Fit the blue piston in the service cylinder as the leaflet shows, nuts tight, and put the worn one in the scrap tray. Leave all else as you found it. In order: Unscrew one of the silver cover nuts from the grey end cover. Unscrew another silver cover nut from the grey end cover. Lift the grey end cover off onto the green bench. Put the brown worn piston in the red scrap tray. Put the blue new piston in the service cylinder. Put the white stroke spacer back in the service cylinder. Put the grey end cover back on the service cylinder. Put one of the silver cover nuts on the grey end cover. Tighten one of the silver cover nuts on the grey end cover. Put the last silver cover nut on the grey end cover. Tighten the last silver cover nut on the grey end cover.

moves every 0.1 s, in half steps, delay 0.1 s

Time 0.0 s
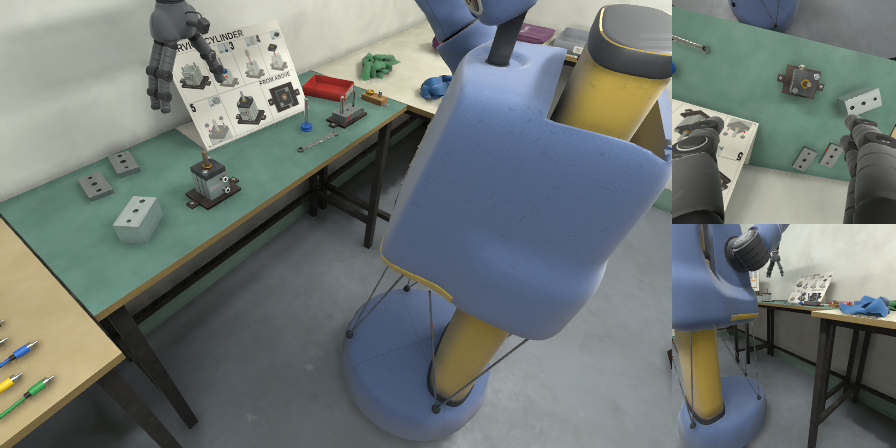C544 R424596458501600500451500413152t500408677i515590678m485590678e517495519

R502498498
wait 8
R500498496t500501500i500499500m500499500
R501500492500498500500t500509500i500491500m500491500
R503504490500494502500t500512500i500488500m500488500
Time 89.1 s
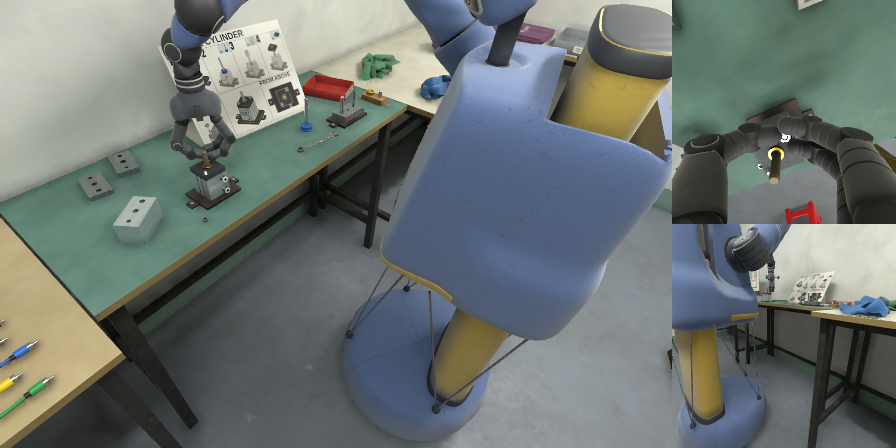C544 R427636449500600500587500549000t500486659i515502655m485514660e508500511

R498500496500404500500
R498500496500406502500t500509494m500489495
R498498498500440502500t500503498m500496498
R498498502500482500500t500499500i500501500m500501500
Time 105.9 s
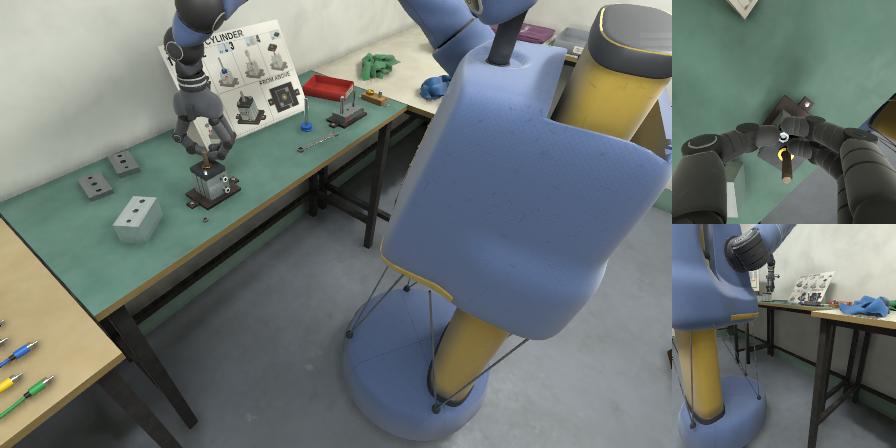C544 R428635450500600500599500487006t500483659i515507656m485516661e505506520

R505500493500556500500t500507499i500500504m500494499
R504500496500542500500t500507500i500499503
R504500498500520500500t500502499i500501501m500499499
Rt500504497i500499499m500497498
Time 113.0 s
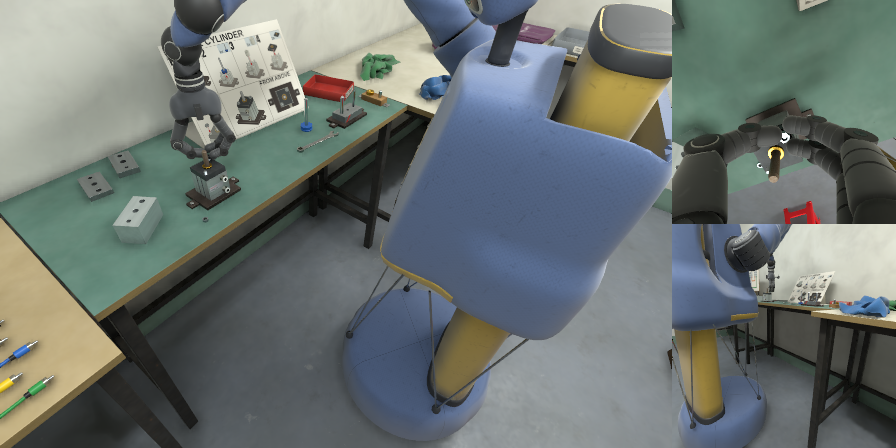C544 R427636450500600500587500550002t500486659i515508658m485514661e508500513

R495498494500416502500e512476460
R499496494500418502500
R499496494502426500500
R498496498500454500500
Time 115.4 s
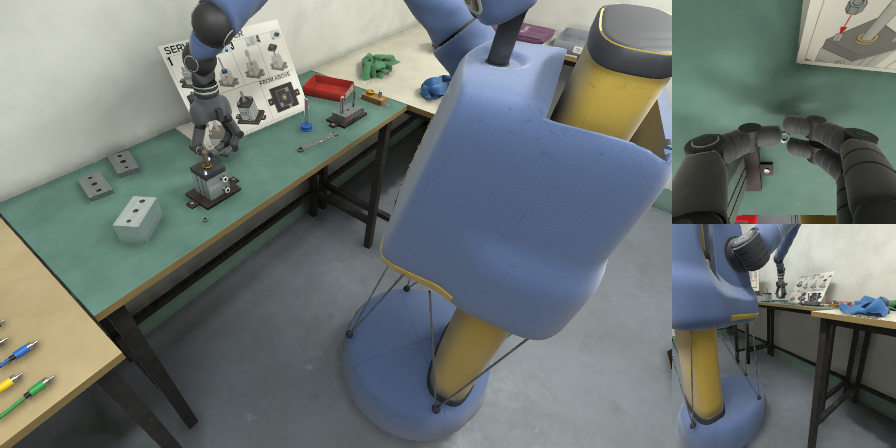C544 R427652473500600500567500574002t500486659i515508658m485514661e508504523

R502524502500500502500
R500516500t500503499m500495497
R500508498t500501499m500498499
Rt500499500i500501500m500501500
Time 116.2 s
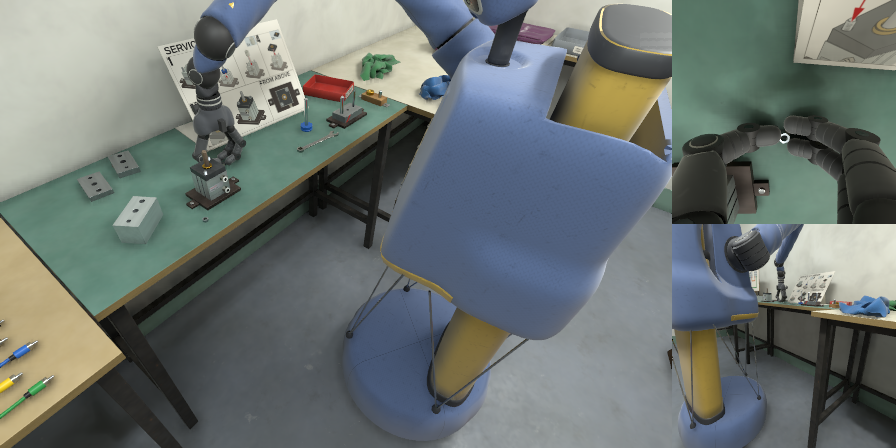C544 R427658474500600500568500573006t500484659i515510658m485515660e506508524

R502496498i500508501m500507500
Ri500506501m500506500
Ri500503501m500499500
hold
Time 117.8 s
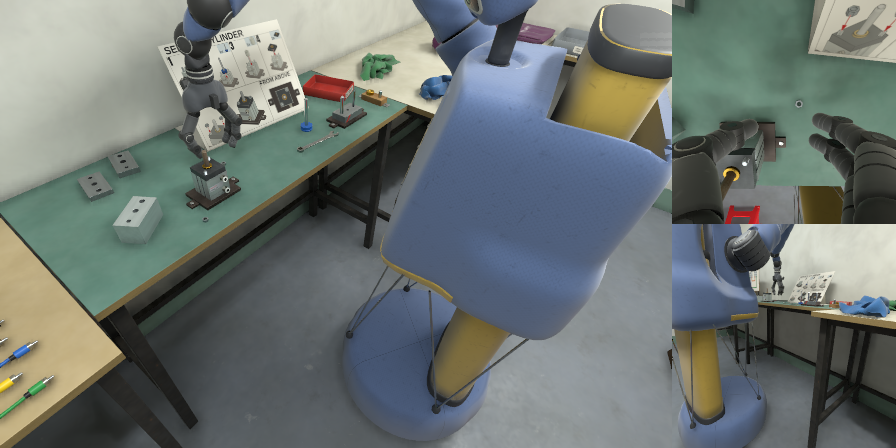C544 R428636463499600500566500575069t500454675i515546676m485545677e514496517

R505448437500494500500
R505456437500494500500
R505466439
R504492445500498500500
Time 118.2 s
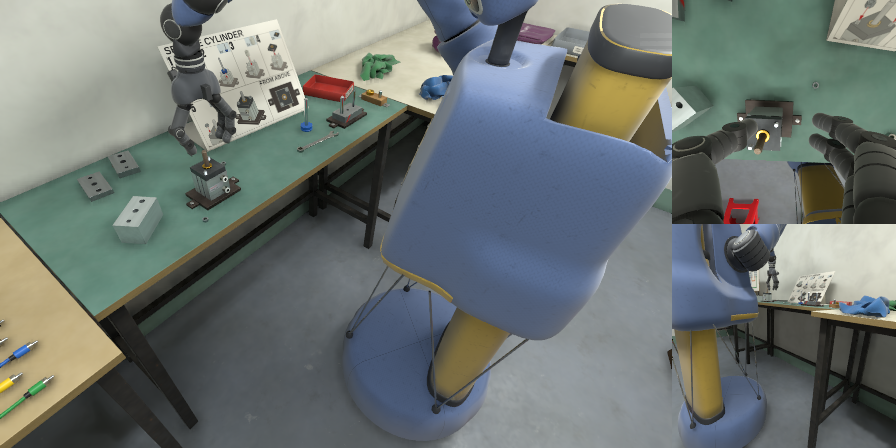C544 R428625450500600500563500578070t500453675i515546676m485545677e516492508

R503518455500498500500
R501536470e476518484
R500542484
R502536496
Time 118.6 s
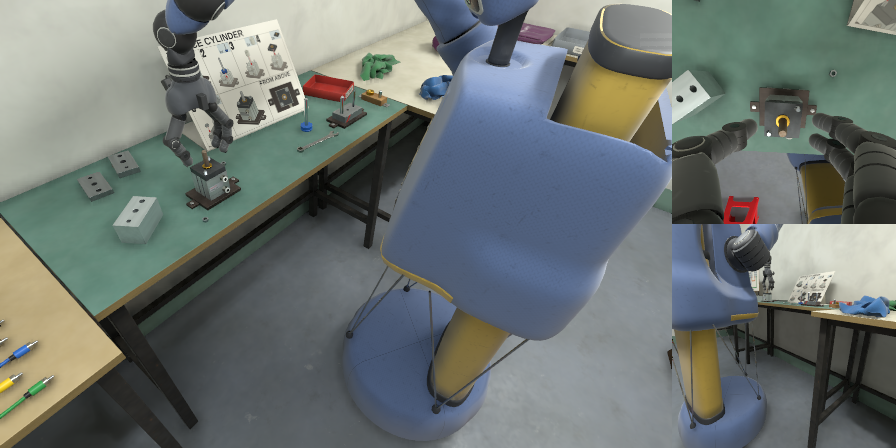C544 R429628441500600500561500579070t500453675i515546676m485545677e512493503

R504532498
R502528498
R502522498
R502516498
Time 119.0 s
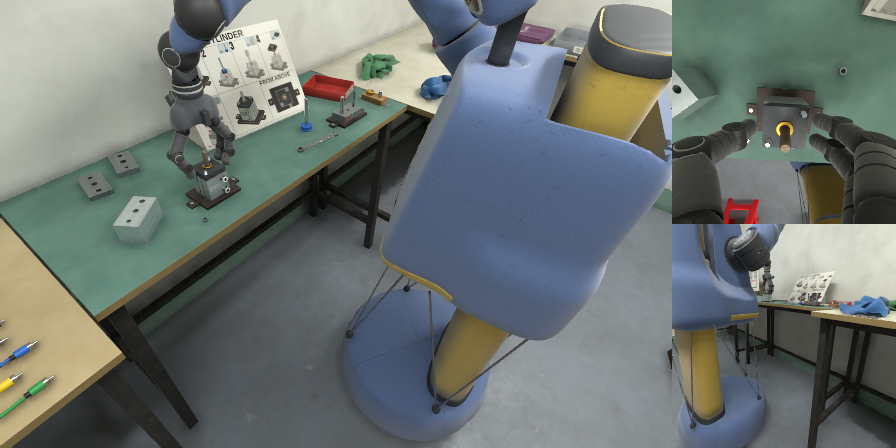C544 R429636440500600500562500579070t500453675i515546676m485545677e509497503

R500510498
R500504500
hold
Rt500503495i500495494m500496494
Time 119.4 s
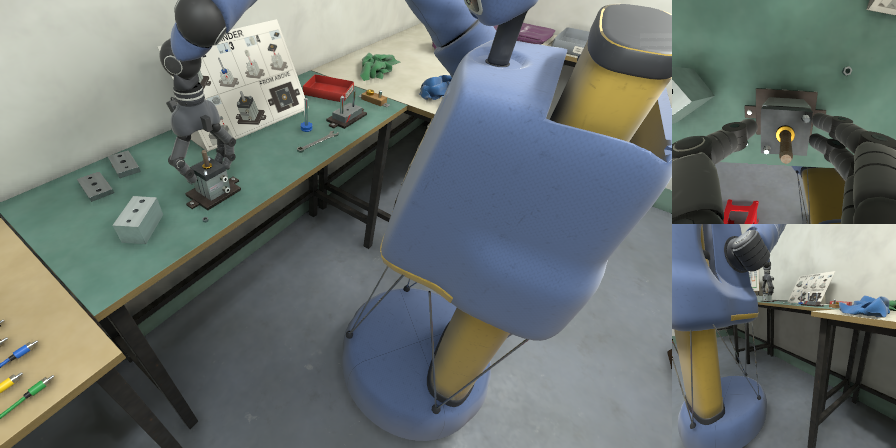C544 R429639440500600500561500579070t500453675i515546676m485545677e507498503

R502498498t500504493i500494493m500495493
Rt500504493i500495493m500496493
Rt500504493i500496493m500496493
Rt500504494i500501500m500496492
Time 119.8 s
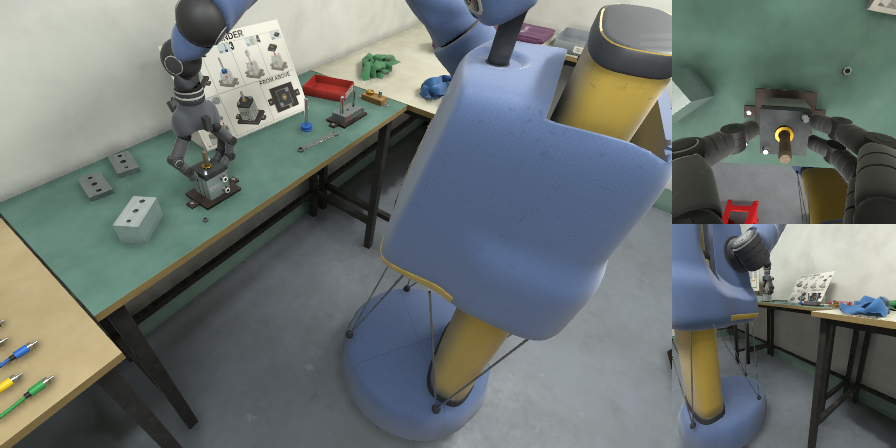C544 R429639440500600500562500579060t500457669i515540670m485541670e507498503

Rm500501501
Rt500501503i500498500m500499502
Rt500503505i500494498m500495502
Rt500506504i500491497m500490498
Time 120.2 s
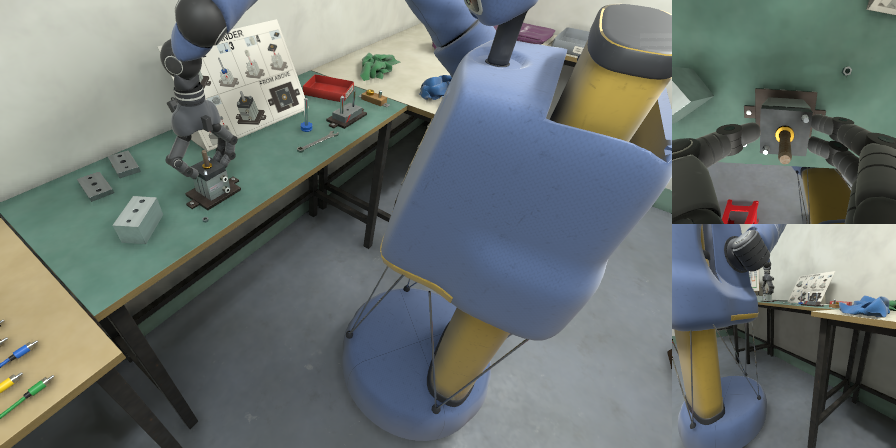C544 R429639440500600500561500579058t500460664i515541669m485541668e507498503

Rt500508501
Rt500509496i500492496m500492496
hold
hold
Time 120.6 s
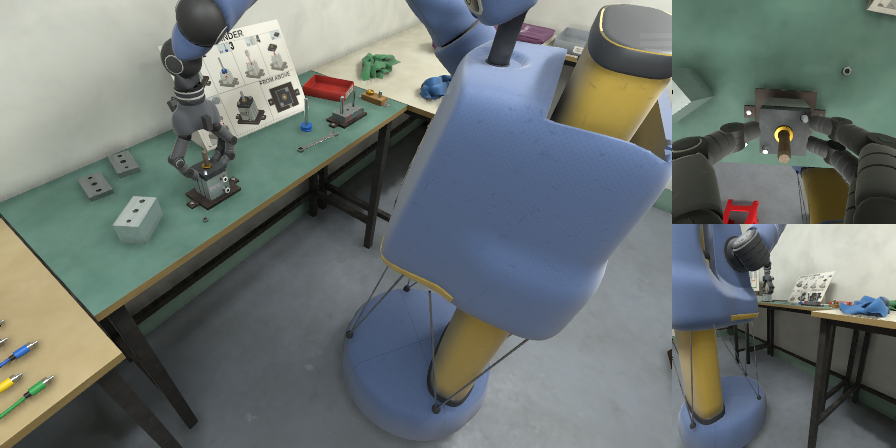C544 R429639440500600500561500579055t500461669i515538668m485538667e507498504

R500486496i500493498
R502468496
R502448498
R500432498
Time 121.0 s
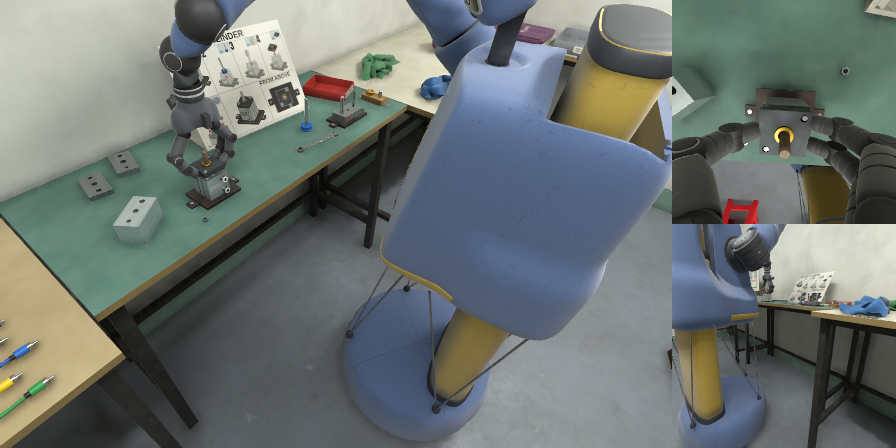C544 R429636440500600500561500579055t500461667i515538666m485538666e509497504

R496416500e533466488
R489414505e533468484
R460450520e504494485
R429498536e470524485
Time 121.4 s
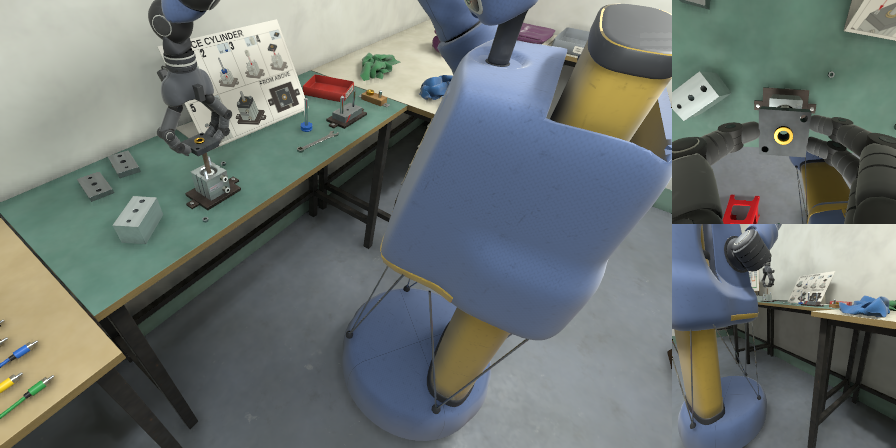C544 R428619441499600500562500579055t500460667i515538666m485538666e516490502

R420536539e450542487
R427554534i500494499e447548492
R445568528e445552496
R458578523e443562512
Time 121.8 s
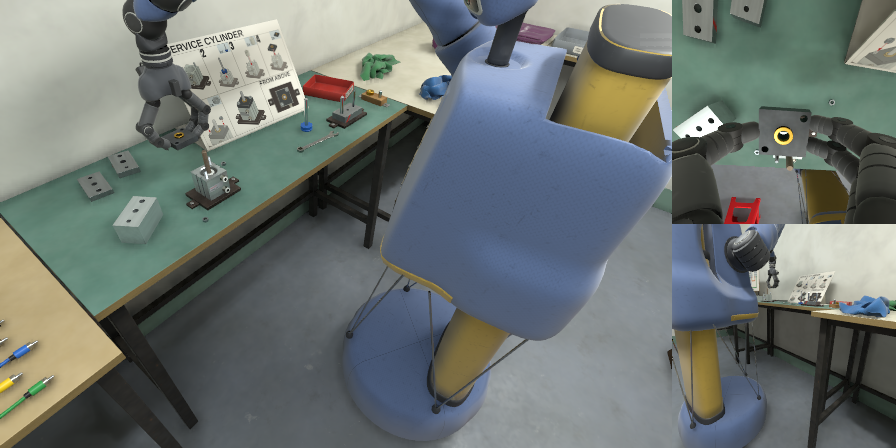C544 R411625449501600500561500579055t500460667i515538666m485538666e508497499

R473580513e444568526
R485576508e456558523
R494566505
R498556500e468546518
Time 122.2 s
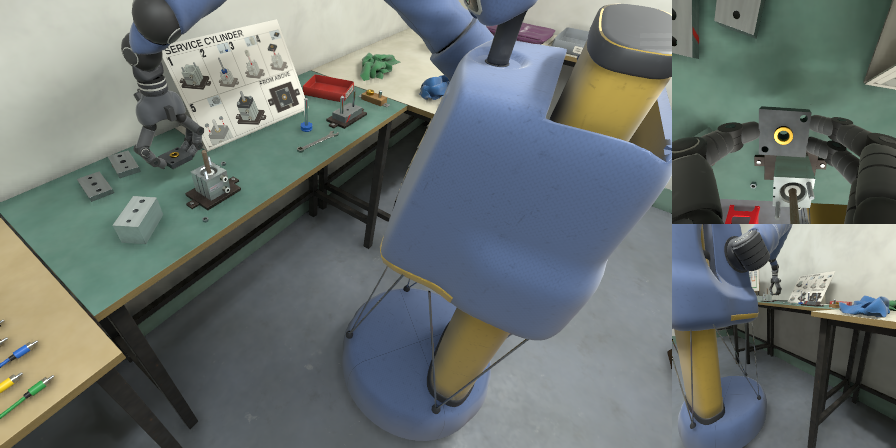C544 R404643453501600500561500579055t500460667i515538666m485538666e497509503

R500546500e469552528
R500538500e476542521
R500526498
R502514498t500508497i500496499m500495499
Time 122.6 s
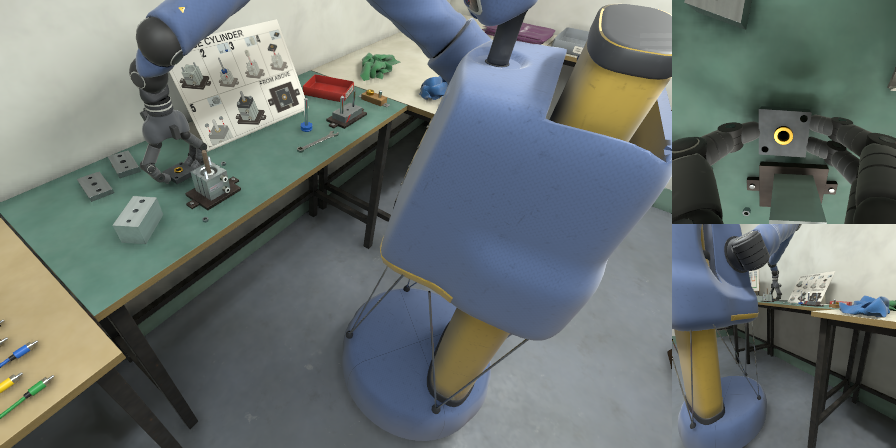C544 R404654454500600500562500579055t500460667i515538666m485538666e492518507

Rt500503499i500499500m500498500
R502494498t500499501i500501501m500501501
R502486498t500498504i500502504m500502504
R502482498t500497506i500503506m500503506
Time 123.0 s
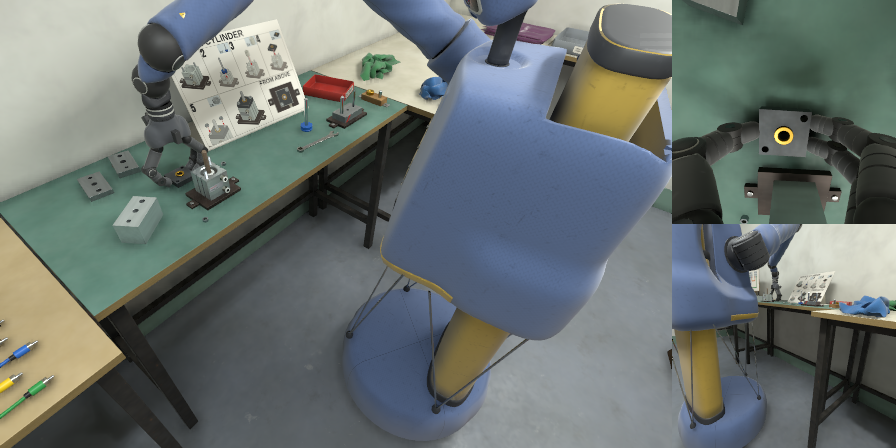C544 R404656454500600500562500579057t500460667i515539667m485539667e491519507

Rt500496507i500504507m500504507
Rt500497504m500503505
Rt500498501m500502503
hold
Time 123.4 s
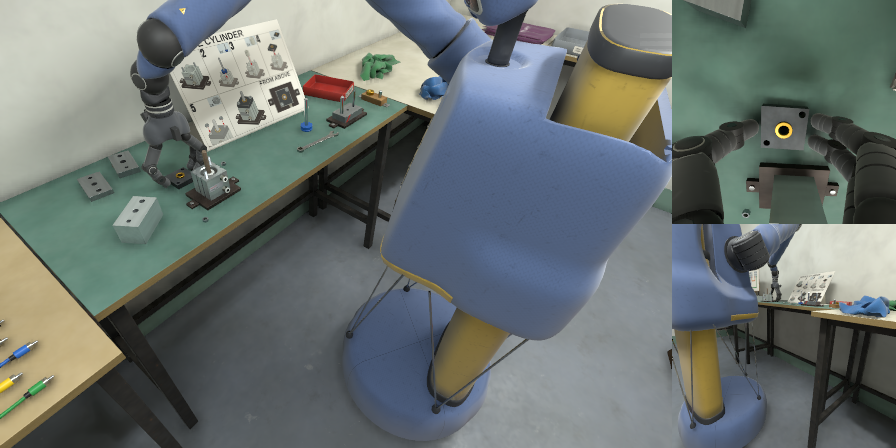C544 R404654453500600500561500579067t500455675i515544674m485544674e492518507

hold
hold
R502496500
hold
hold
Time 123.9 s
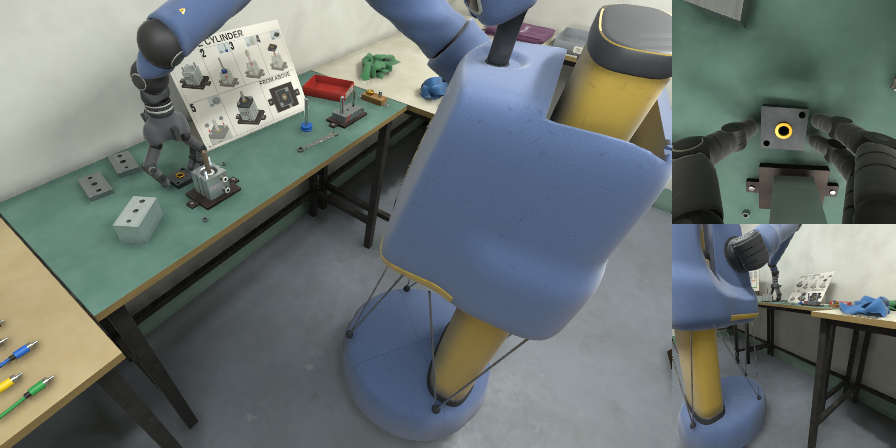C544 R404654454500600500561500579068t500454674i515544675m485545675e492518507

R502496498
hold
hold
R502486498
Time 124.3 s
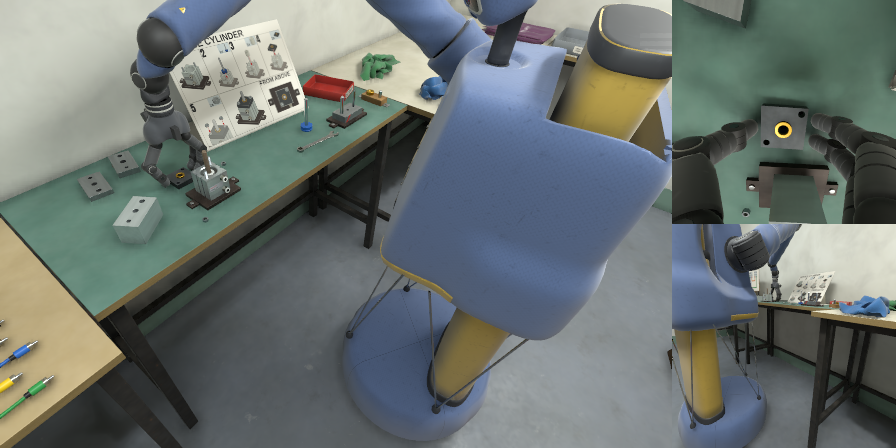C544 R404653453500600500561500579068t500454674i515544675m485545675e492518507

R502470498t500502496i500496494m500496494
R506450497t500507490i500488485m500488485
R515438492t500512485m500488486
R530428483t500511488i500490491m500490491
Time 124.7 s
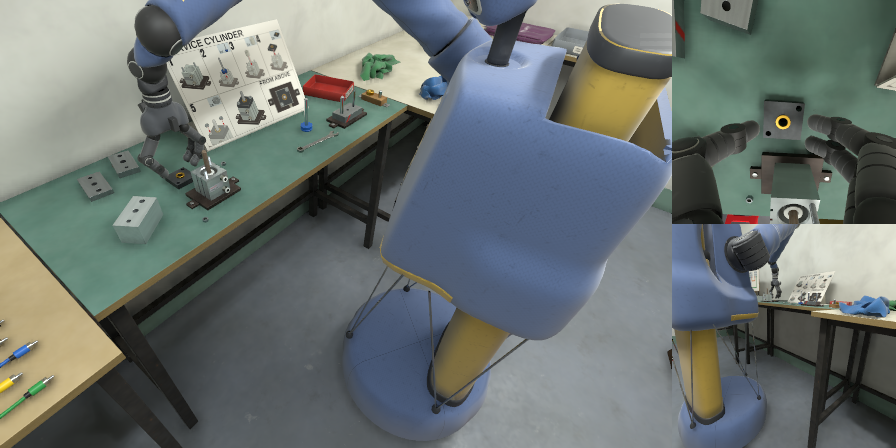C544 R405646453500600500562500579054t500459668i515535665m485536665e494515507

R545420473i500491498m500491498
R559422467t500503498i500495499m500494499
R568430462t500502500i500495500m500495500
R568440462t500505501i500496500m500496500
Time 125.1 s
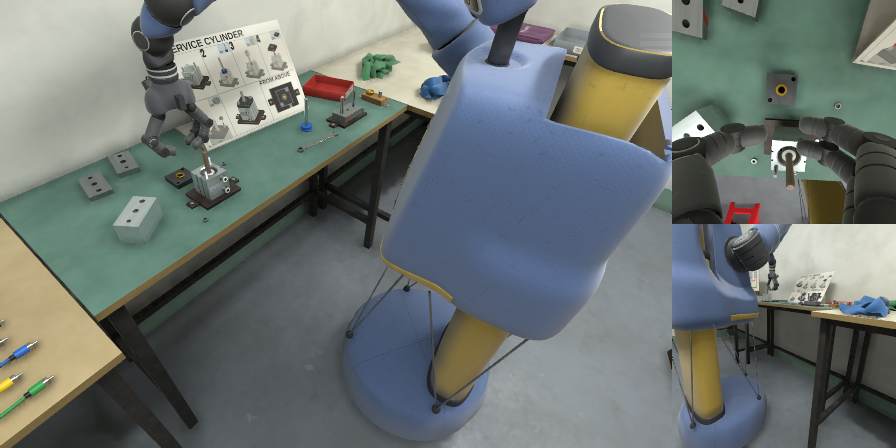C544 R415629447499600500561501579035t500469658i515526660m485526660e503504508

R566450463t500503500i500501500m500500499e534464502
R557484468t500503499i500500499m500499499e518484502
R542520477t500502500i500498500m500499500e497506506
R523540485t500501500i500498500e483520508
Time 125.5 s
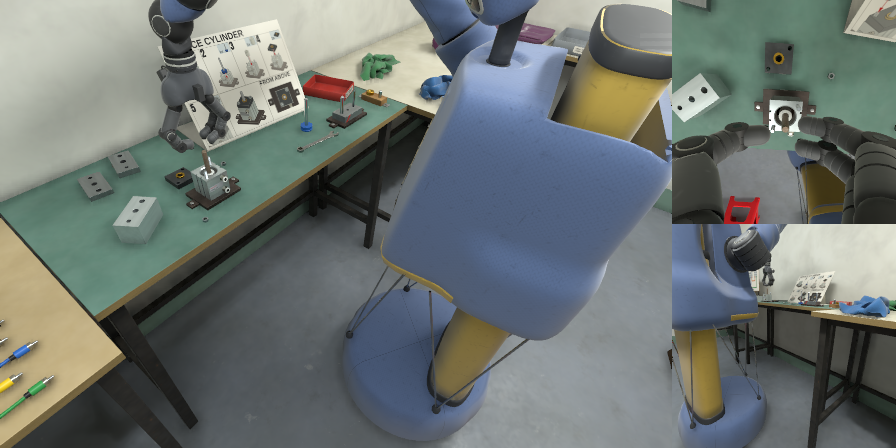C544 R429623440499600500561500579030t500473658i515525659m485524659e511496509

R507540493t500503499i500496499m500496499e479522506
R504532498t500502500i500499500m500499500e482520504
R502520498t500502500i500499500m500499500
R502510498t500501501m500501501
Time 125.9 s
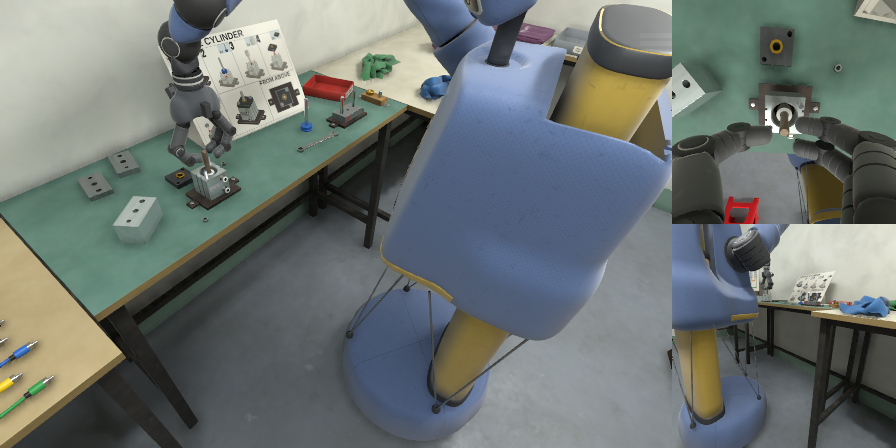C544 R430631439500600500561500579024t500475658i515522659m485522659e508500510

Rt500502500i500498500m500498500
Rt500500501i500500501m500501500
Rt500504500i500497500m500496500
Rt500505500i500496500m500495500
Ri500495500
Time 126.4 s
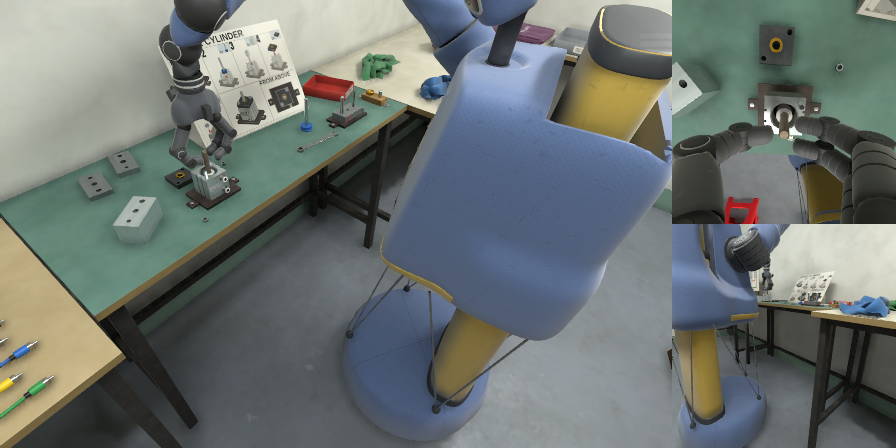C544 R431632439500600500561500579022t500477659i515521660m485521660e507501510

Rt500504500i500496500m500495500
Rt500503500i500495500m500495500
Rt500503500i500495500m500495500
Rt500503500i500495500m500495500
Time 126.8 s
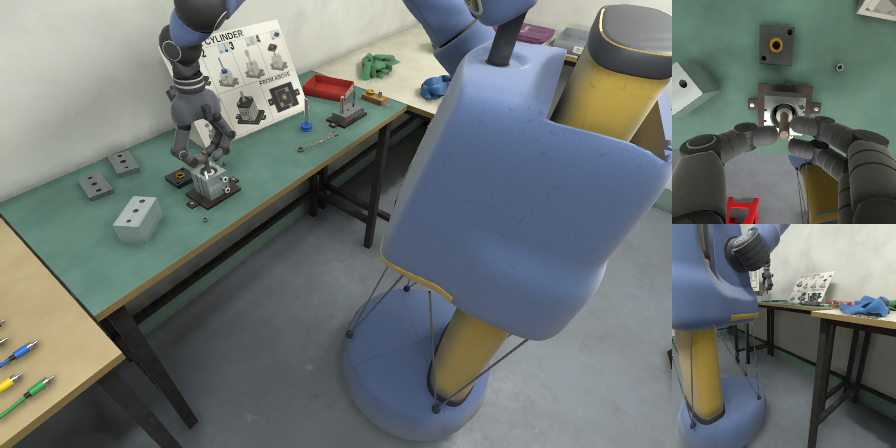C544 R431632439500600500561500579011t500482659i515516660m485515660e507501510

Rt500504500i500495500m500495500
Rt500501500i500501500m500495500
Rt500500499i500499499m500500499
Rt500503498i500497498m500499499
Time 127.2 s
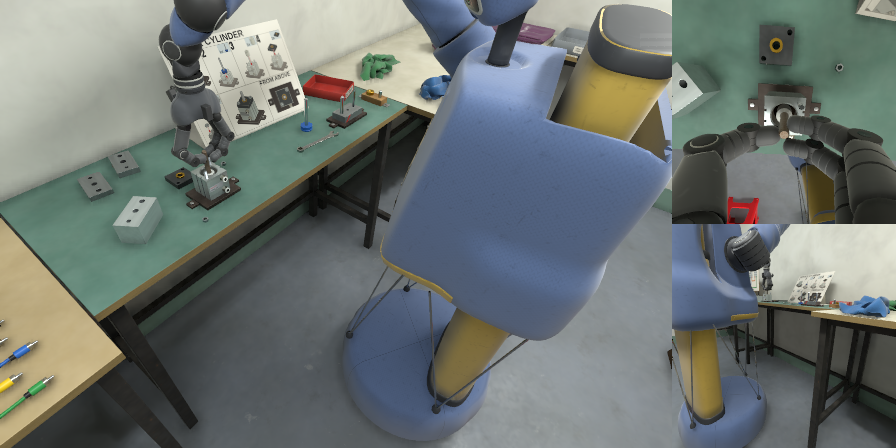C544 R431632439500600500561500579004t500485659i515513661m485509660e507501510

Rt500506496i500494497m500498498
Ri500494497m500496498
Rt500506497i500492497m500496498
Ri500493497m500498499
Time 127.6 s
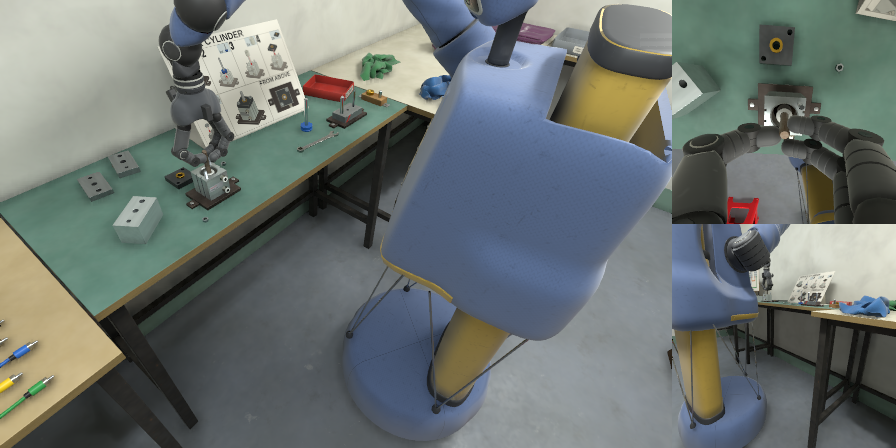C544 R431632439500600500561500579002t500486658i515513660m485507658e507501510

hold
hold
R502486498i500492497
R502472498
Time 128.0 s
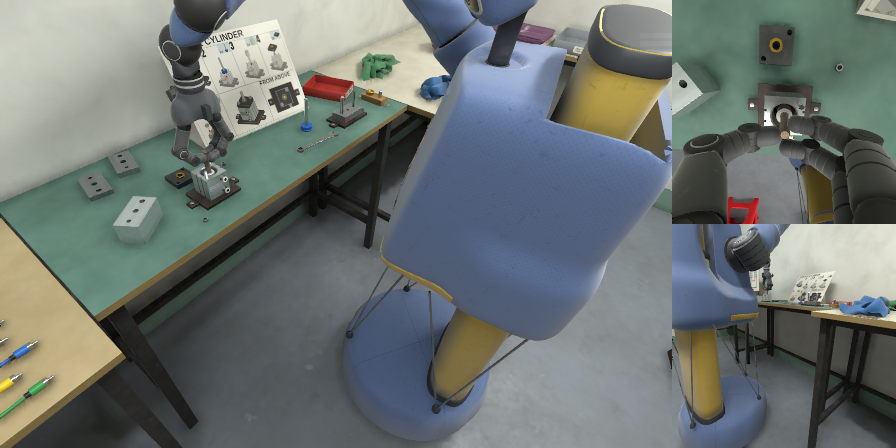C544 R431631439500600500561500579000t500486658i515513660m485505657e507501510

R502458498
R502444498
R502428502t500506497i500491496m500498500
R505420511
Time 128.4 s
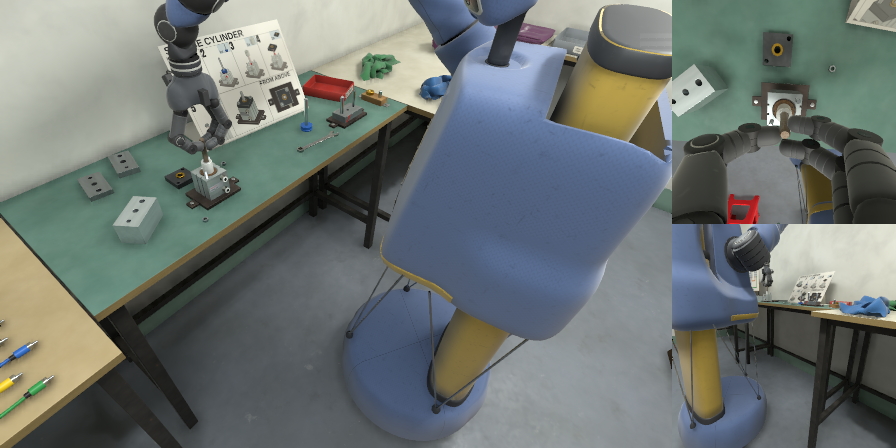C544 R431621440499600500561500579000t500486658i515513661m485505657e511497510

R519430542t500507497i500490495e549464523
R534446577e558468550
R541464600e560478572
R546480610e561486578
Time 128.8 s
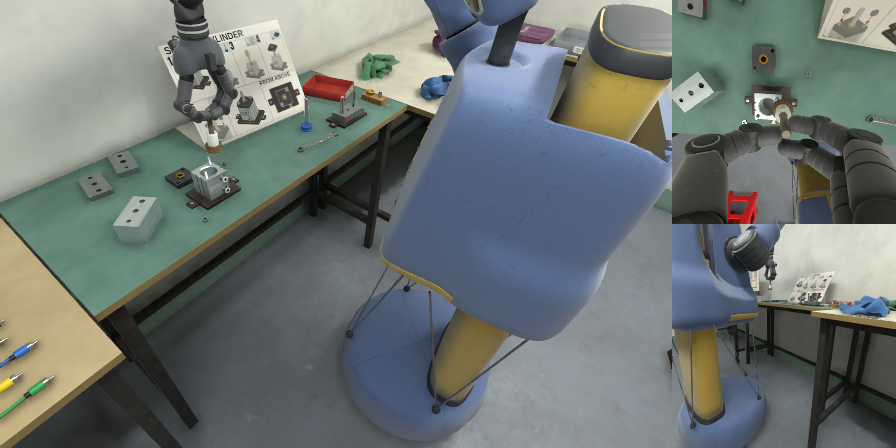C544 R436608452499600500561500579000t500487659i515513662m485503657e522489515

R548490611e561490578
R548496609e560494574
R546498610e562496570
R546498612i500489494m500499500e563498564
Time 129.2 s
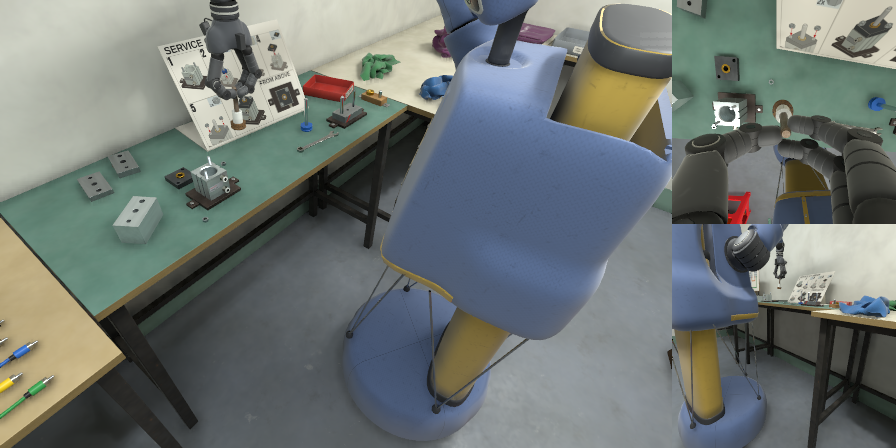C544 R446607477499600499561501579000t500487659i515513662m485503657e537486534

R546496612e565500561
R546496610e565502559
R548496609e562514568
R546496610e555530581
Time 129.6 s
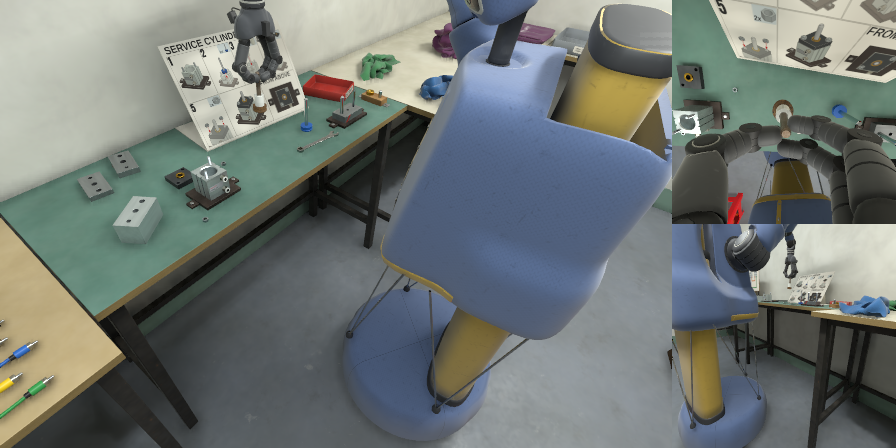C544 R457607502499600499561501579000t500487659i515513662m485503657e553486548

R546498610e553538581
R546496612e555544581
R546496608
R546496612
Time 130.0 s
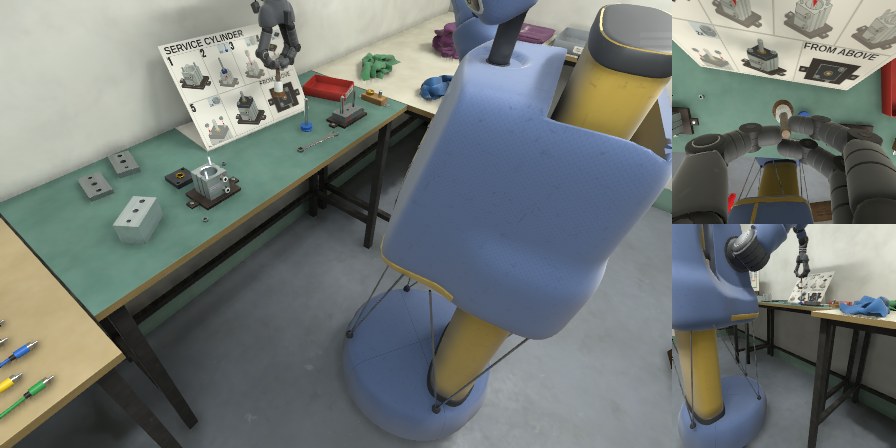C544 R467607527499600499561501579000t500487659i515513662m485503657e567494567

R546494610
R546496610e562514532
R546496610e559512526
R546494610e557516526
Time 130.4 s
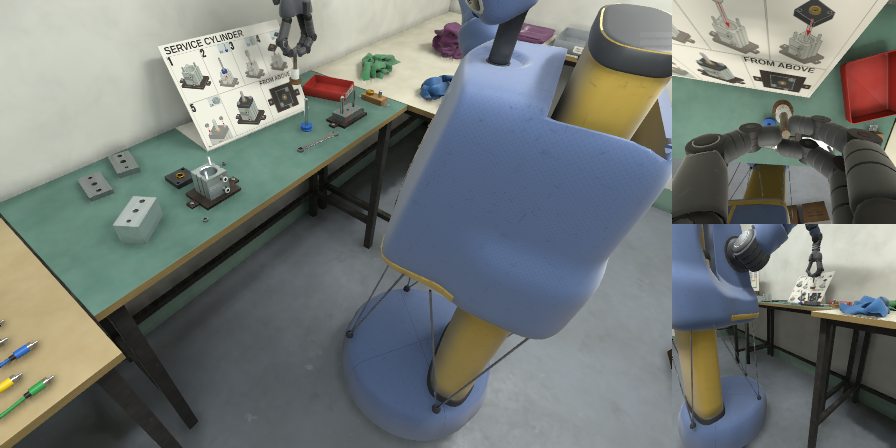C544 R478607552499600499561501579000t500487659i515513662m485503657e583499577

R546496610i500488493e555520526
R546498612e551520523
R546502612e545522523
R546508610e541524524
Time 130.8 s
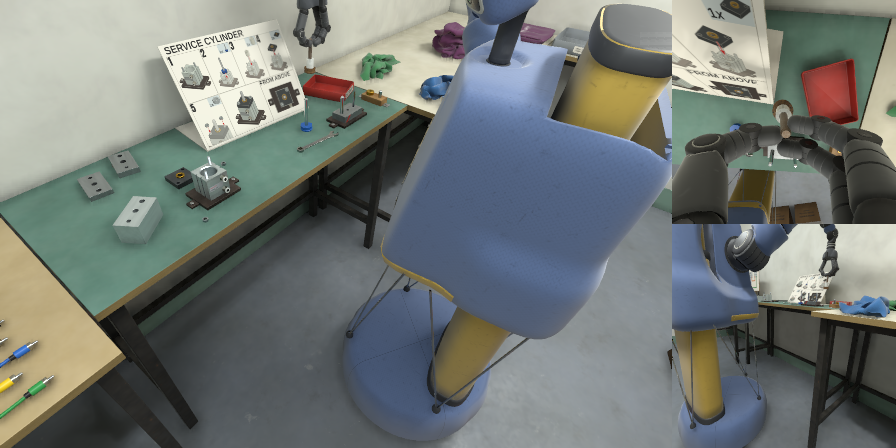C544 R488607577499600499561502579000t500487659i515513662m485503657e597503583

R541520602e533528525
R536530591e525530523
R527540567e515534525
R519546544e507538527
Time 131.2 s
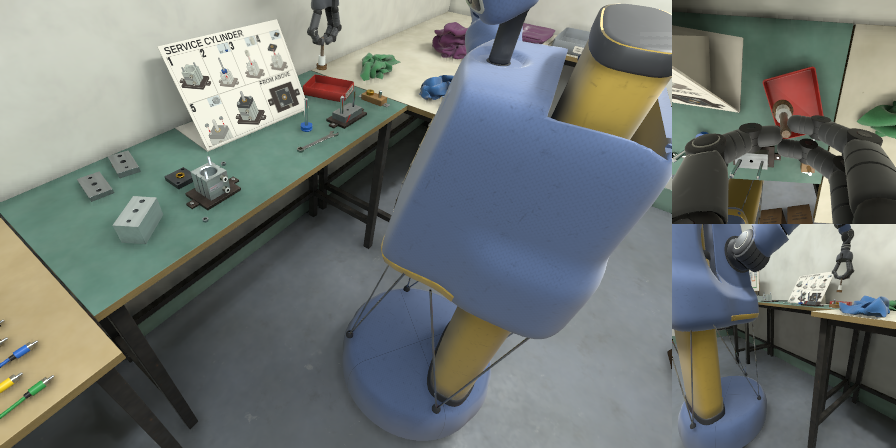C544 R497614598499600499561502579000t500487659i515513662m485503657e606510589

R511542523e501532524
R505530508e498524518
R502512500
R500500498502500500500
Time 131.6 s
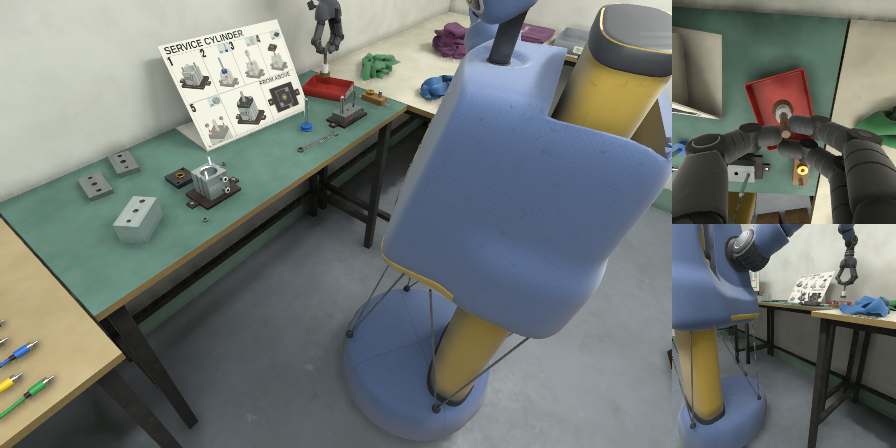C544 R499623603500600499561501579000t500487659i515513662m485503657e608516593

hold
hold
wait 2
Rt500506497i500487492
R500494496
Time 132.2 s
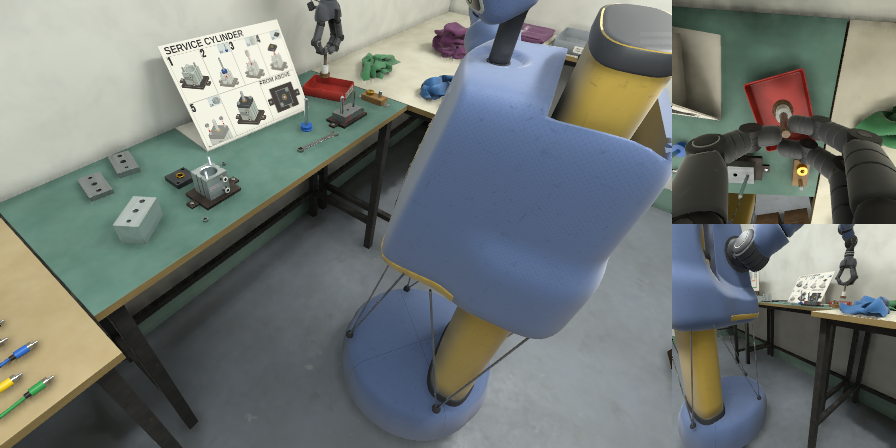C544 R499623603500600500561500579000t500487659i515513662m485503657e607516593

hold
hold
hold
R502510498e500528518
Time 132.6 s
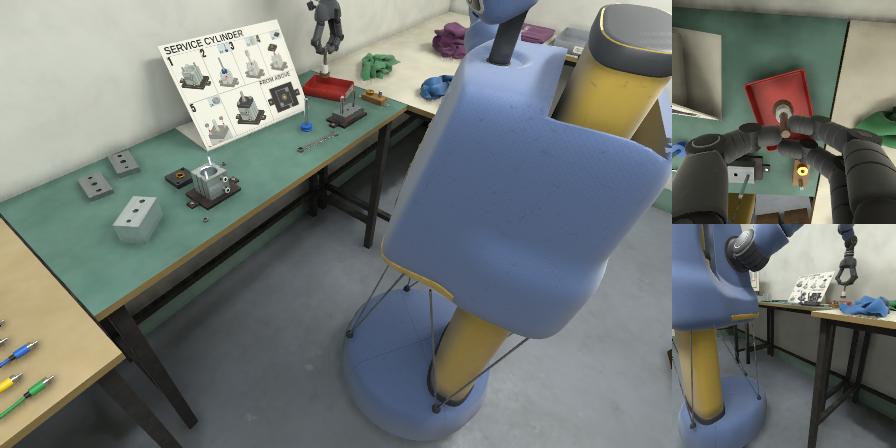C544 R499622603500600500561500579000t500487659i515513661m485503657e607516593

R502524496e499546530
R502538498e497542526
R500542498
R500536496
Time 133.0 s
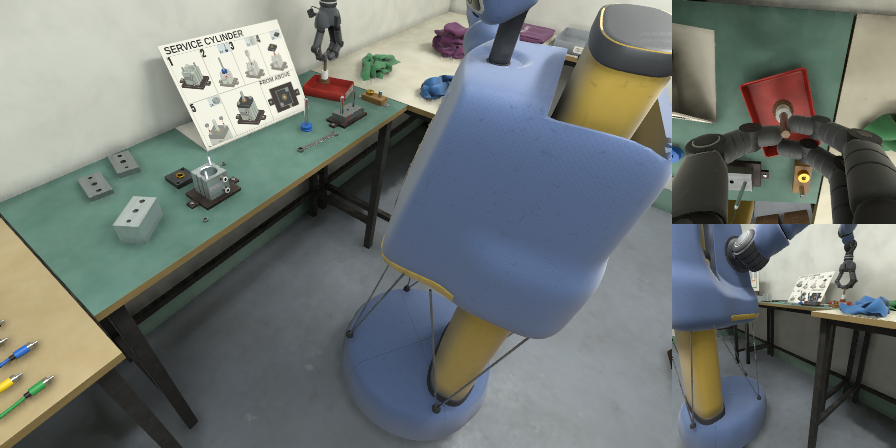C544 R499629603500600500561500579000t500487659i515513661m485503657e607522597

R502530496
R502522498
R502514498t500504498i500490494
Rt500501499i500497498
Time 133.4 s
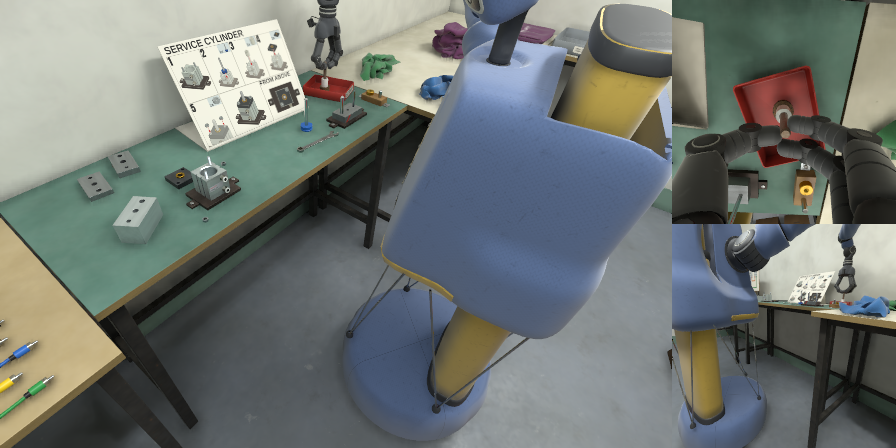C544 R499636603500600500561500579000t500487659i515513661m485503657e606526600

R502504498t500499500i500501501m500501500
Rt500498500i500503501m500503500
Rt500497500i500504500m500504500
Rt500496500i500505500m500505500
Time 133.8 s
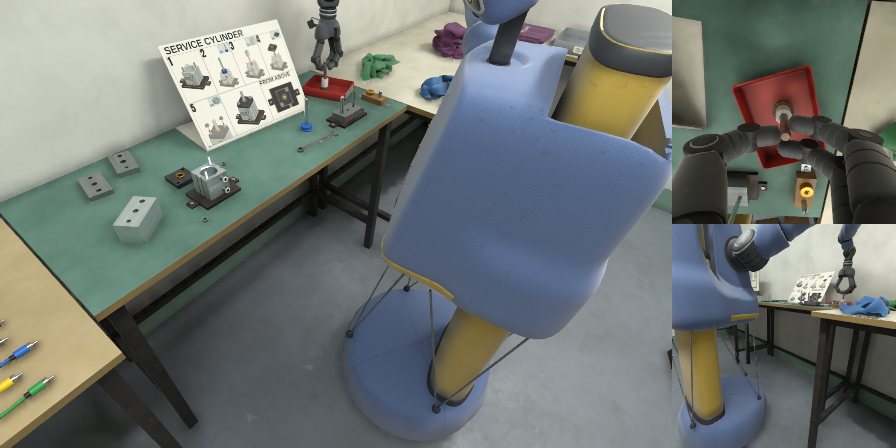C544 R499637603500600500561500579002t500485659i515514662m485504657e606527600

Rt500488501i500511499m500516501
Rt500490500i500508499m500516502
Rt500494499i500505499m500513502
Rt500500499m500507502
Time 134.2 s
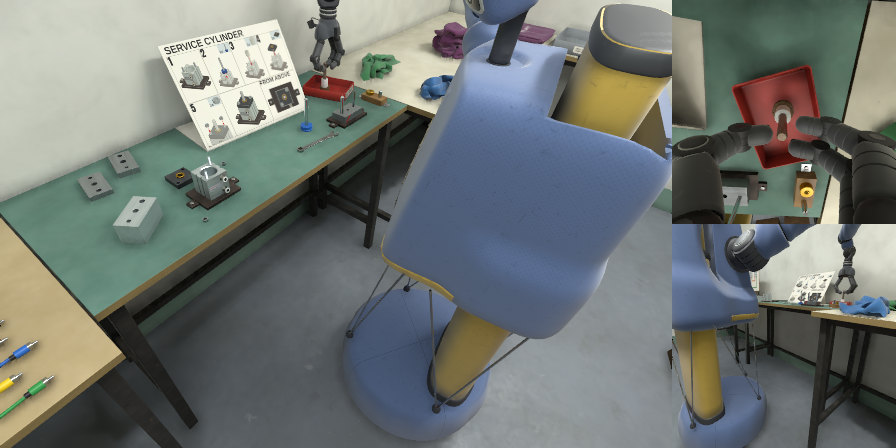C544 R499637603500600500561500579024t500474660i515523660m485519659e606527600

hold
hold
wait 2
R500484498
R500468496
